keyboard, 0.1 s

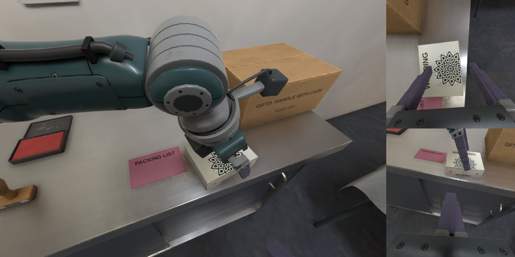R 111 261 19, -39 57 72, 88 0 47, 0. L 74 264 177, 35 90 26, 47 7 -88, 80. Camera 333, 0 73 68, 100 0 0

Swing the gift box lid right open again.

R> a9 f7 w17 L> a13 r2 w12 i1 j1
